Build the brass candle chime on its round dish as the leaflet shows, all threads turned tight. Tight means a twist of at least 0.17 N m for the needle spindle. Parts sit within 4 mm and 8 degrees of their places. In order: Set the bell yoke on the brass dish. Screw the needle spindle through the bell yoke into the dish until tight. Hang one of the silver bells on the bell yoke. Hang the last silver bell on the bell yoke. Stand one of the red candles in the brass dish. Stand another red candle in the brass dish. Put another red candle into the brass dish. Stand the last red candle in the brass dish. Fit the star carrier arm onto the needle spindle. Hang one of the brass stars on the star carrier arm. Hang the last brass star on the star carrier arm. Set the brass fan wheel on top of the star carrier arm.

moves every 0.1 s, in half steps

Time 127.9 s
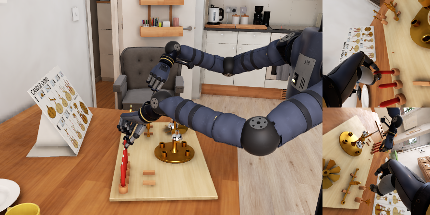C520 R494599564457590498490493401018t515523624i515570626m506543574r490540566l479539560e583580616 L471616487454588486542507410001t515466624i516444626m507456565r490459558l479459552e559577417

L514444492
L532434489500504500500m500499498r499499499l500499499e504468465
L549424486499506498500
L566420491499508498500
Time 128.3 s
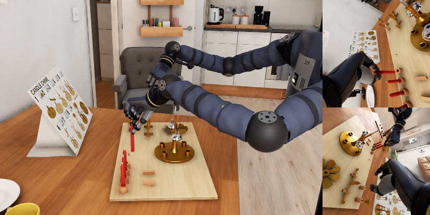C520 R494599564457590498490493401018t515523624i515570626m506543574r490540566l479539560e583580616 L479601484454588487539506408001t515466624i516444626m507455563r490458557l478458551e560571410

L577424503502508499500r500499499
L585432517502510499500
L590442527499510498500
L594458539499510498500
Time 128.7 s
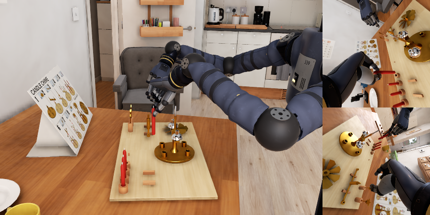C520 R494599564457590498490493401018t515523624i515570626m506543574r490540566l479539560e583580616 L498588488453588490532507406001t515466624i516444626m507455563r490458556l478458551e563566403

L594470549499510498500
L591484562500508497500
L587498570502508499500
L578516574500510500500e480506540
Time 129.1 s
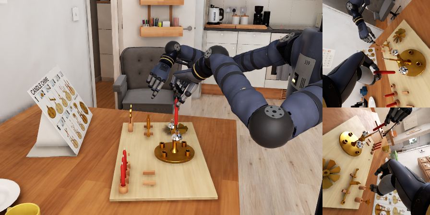C520 R494599564457590498490493401018t515523624i515570626m506543574r490540566l479539560e583580616 L517585502453588494526507404001t515466624i516444626m507455563r490458556l478458551e561566406

L567532577499510498500
L550550580500508500500
L533568578502508499500
L509574566502508499500
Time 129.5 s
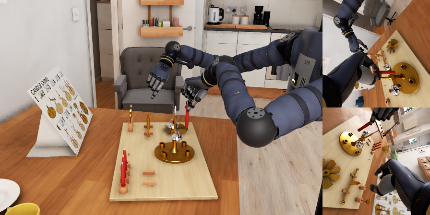C520 R494599564457590498490493401018t515523624i515570626m506543574r490540566l479539560e583580616 L526597519453588497520507402001t515466624i516444626m507455563r490458556l478458551e557572418

L496572551500506500500
L493558530500504500500
L497542512
L498522501
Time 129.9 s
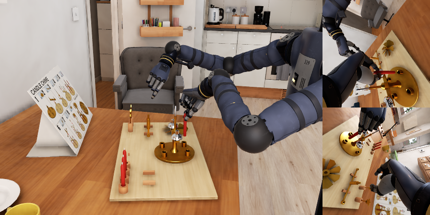C520 R494599564457590498490493401018t515523624i515570626m506543574r490540566l479539560e583580616 L525609525453588497518506402001t515466624i516444626m507455563r490458556l478458551e558579424

hold
hold
Lt502490497i501509497
hold
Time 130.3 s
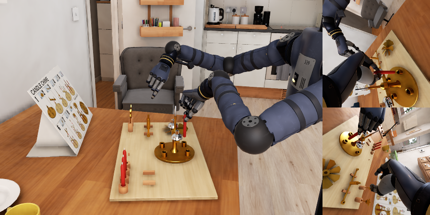C520 R494599564457590498490493401018t515523624i515570626m506543574r490540566l479539560e583580616 L525609525453588498517507402001t516466624i516444626m507455563r490458556l478458551e558579423

L500502503500500503500
L501506504498500504500
L501510504
L501510502
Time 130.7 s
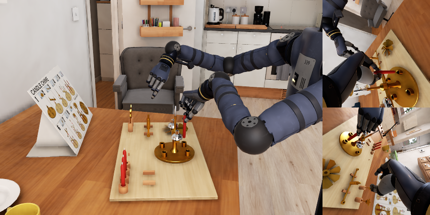C520 R494599564457590498490493401018t515523624i515570626m506543574r490540566l479539560e583580616 L525610525452587497517506402001t516466624i516444626m507455563r490458556l478458551e558580424

L500510500
L500510500
L500512500
L502512499
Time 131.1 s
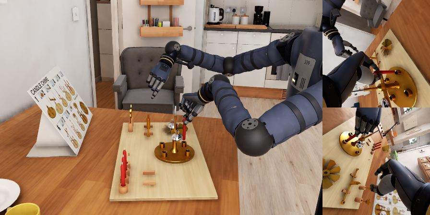C520 R494599564457590498490493401018t515523624i515570626m506543574r490540566l479539560e583580616 L525613525451587497517506402001t516466624i516444626m507455563r490458556l478458551e559581424

L502512499
L500510500
L500510500
L500510500
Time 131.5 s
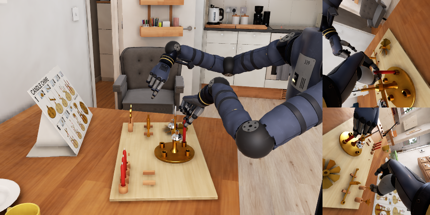C520 R494599564457590498490493401018t515523624i515570626m506543574r490540566l479539560e583580616 L525615525452587497517506402001t516466624i516444626m507455563r490458556l478458551e559583424

L500510500
L500508500
L500508500
L500508500
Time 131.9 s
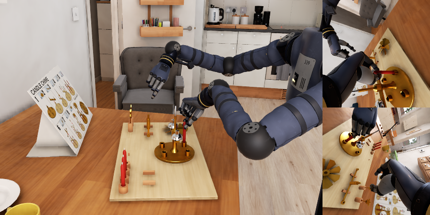C520 R494599564457590498490493401018t515523624i515570626m506543574r490540566l479539560e583580616 L525617525451587497517506402001t516466624i516444626m507455563r490458556l478458551e560584424

L500510500
L502510499
L502508499
L500506500
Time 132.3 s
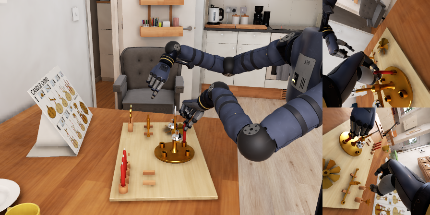C520 R494599564457590498490493401018t515523624i515570626m506543574r490540566l479539560e583580616 L525619525452587497517506402001t516466624i516444626m507455563r490458556l478458551e560585424

L500506500
L500504500
hold
hold
Lt501495499i501505499
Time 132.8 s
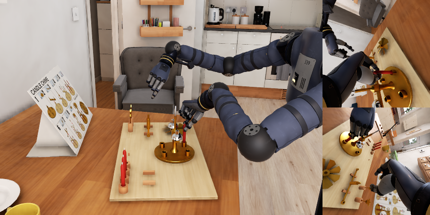C520 R494599564457590498490493401018t515523624i515570626m506543574r490540566l479539560e583580616 L525619525451587497517506402001t516466624i516444626m507455563r490458556l478458551e561585424

Lt501500500i500501500
Lt500502500i500499500
Lt500503500i500498500
Lt500503500i499496500
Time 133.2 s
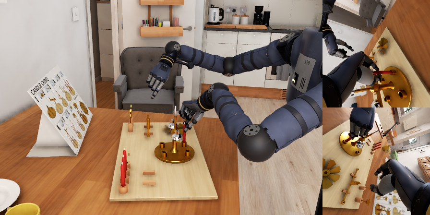C520 R494599564457590498490493401018t515523624i515570626m506543574r490540566l479539560e583580616 L525620525452587497517506402005t516468624i516442626m507455563r490458556l478458551e561585424

Lt500506500i499491499m500500502r500501502l500501501
Lt500504500i499493499m500503504r500503503l501503503
Lt500502500m500501507r500501506l501502505
Li500499500m500500504r500501504l500501503
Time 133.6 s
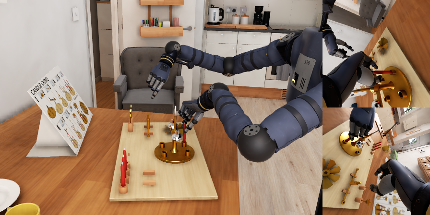C520 R494599564457590498490493401018t515523624i515570626m506543574r490540566l479539560e583580616 L525620525452587497517506402012t516473624i515434625m507457568r490460561l479461555e561585424

Lm500500503l500500502
Lm499500502r500500502l500500502
Lt499500500m499500502r500500502
Lm500500502r500500502l501500502
Lm500500502r500500502
L500490500m500500502r500500502l500500502
L500472500m500500502
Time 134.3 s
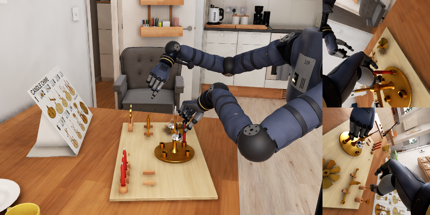C520 R494599564457590498490493401018t515523624i515570626m506543574r490540566l479539560e583580616 L525619525452587497517506402012t515473624i515434625m506457572r490460565l479461559e560585424

L500452500m500499502l500500501
L499442498500498500500
L494428495500494500500e481458504
L486416488500490500500
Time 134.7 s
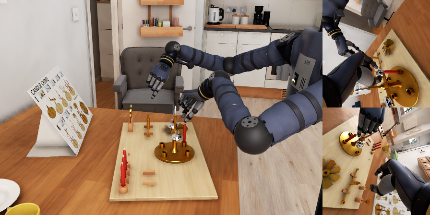C520 R494599564457590498490493401018t515523624i515570626m506543574r490540566l479539560e583580616 L524607525451587496519506402012t515473624i515434625m506457574r490460566l479461559e557579424

L475408476500488500500i500499500
L465412466499486498500
L452420456500484500500
L442432449500484500500
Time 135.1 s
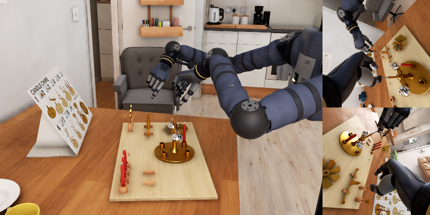C520 R494599564457590498490493401018t515523624i515570626m506543574r490540566l479539560e583580616 L517588518452587491529506405013t515473624i515433625m506457574r490460566l479461559e554568422

L436448441500484500500
L429464435500484500500
L424480432500484500500
L424494432500484500500
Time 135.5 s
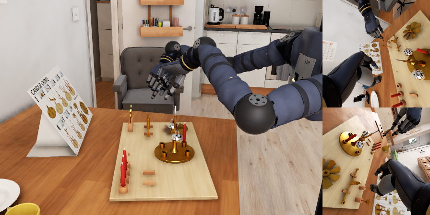C520 R494599564457590498490493401018t515523624i515570626m506543574r490540566l479539560e583580616 L502580504454588486540506409013t515473624i515433625m506457574r490460566l479461559e555563416

L424506432500484500500
L426520431500484500500
L428534434501484502500e510506480
L433546437501484502500
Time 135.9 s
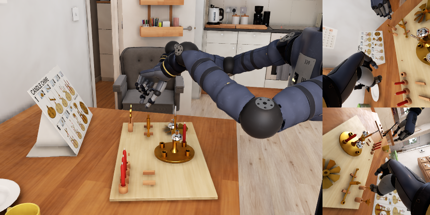C520 R494599564457590498490493401018t515523624i515570626m506543574r490540566l479539560e583580616 L486583489456588481551506414013t515473624i515433625m506457574r490460566l479461559e557563412

L438558444500486500500
L446570451500486500500
L456578461501486502500
L470584473501488502500
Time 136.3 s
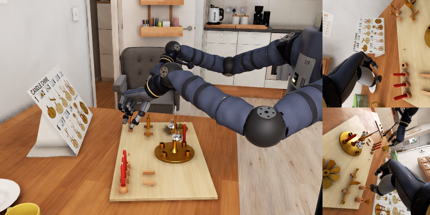C520 R494599564457590498490493401018t515523624i515570626m506543574r490540566l479539560e583580616 L474598478459588477560507420013t515473624i515433625m506457574r490460566l479461559e559569411

L484576485500492500500
L494560495500494500500
L500536500
L500516500
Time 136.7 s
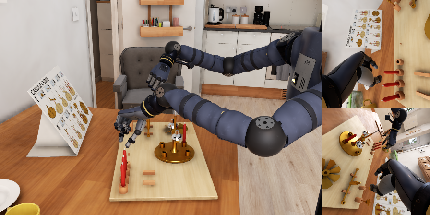C520 R494599564457590498490493401018t515523624i515570626m506543574r490540566l479539560e583580616 L472611476460588475564507423013t515473624i515433625m506457574r490460566l479461559e561575412

hold
hold
hold
hold
L502514499
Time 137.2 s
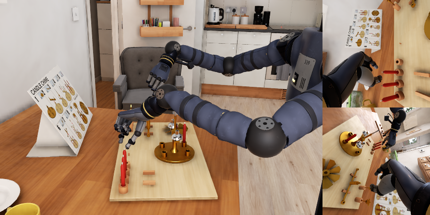C520 R494599564457590498490493401018t515523624i515570626m506543574r490540566l479539560e583580616 L472612476460588475564507423013t515473624i515433625m506457574r490460566l479461559e561575412

L502528499
L502538499
L500536500
L501530502t501495499i501504499m500500499l500500499
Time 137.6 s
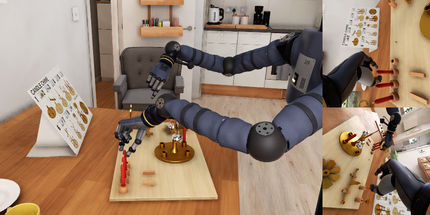C520 R494599564457590498490493401018t515523624i515570626m506543574r490540566l479539560e583580616 L472619476460588475564507423013t515473624i515433625m506456574r490460566l479461559e562579413

L500520500t500499500i500502500m499500500l501500500
Lt500496499i500503499m500500499
Lt500493499i500506499m500500497r500500498l500499498
Lt500502500i499498500m500500501r500500501l500500501
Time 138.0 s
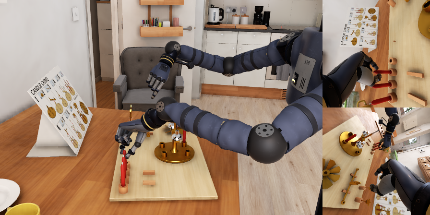C520 R494599564457590498490493401018t515523624i515570626m506543574r490540566l479539560e583580616 L472621476460588475564507423004t515466623i516438624m506457572r490460565l479460558e562580413

L500500500t500499500i500501500m500500501r500499500l500500501
Lt500500501i500500501m500500502r500500501
Li500502501
Lt500497501i500503501
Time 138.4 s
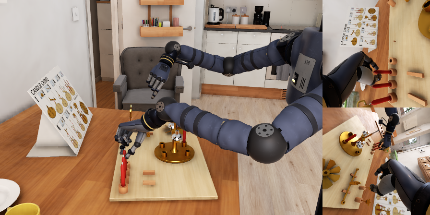C520 R494599564457590498490493401018t515523624i515570626m506543574r490540566l479539560e583580616 L472621476460588475564507423005t515467624i516438626m506457574r490460566l479461560e562580413

Lt500496500i500505500
Lt500495500i501506500
Lt500495500i501506500
Lt500496498i500505498
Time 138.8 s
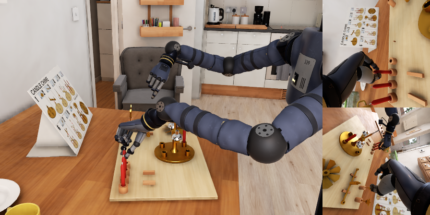C520 R494599564457590498490493401018t515523624i515570626m506543574r490540566l479539560e583580616 L472621476460588475564507423001t515465625i516441627m506457574r490460566l479461560e562580413

Lt501492497i501508497m500500497r500500497l500500498
Lt501489496i501510496l501500497
Lm500500497r500500497
Lt501489497m500500497r500500497l501499497
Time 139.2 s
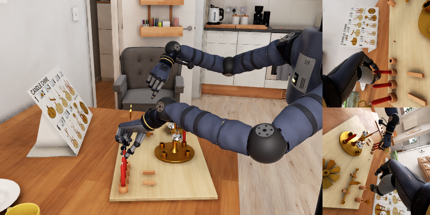C520 R494599564457590498490493401018t515523624i515570626m506543574r490540566l479539560e583580616 L472621476460588475564507423000t515464624i516442626m506456571r490460563l479461557e562580413

Li502510497m500500497r500500497
Lm500500497r500500497l500500498
Lm500500497r500500497l500500498
L500490500
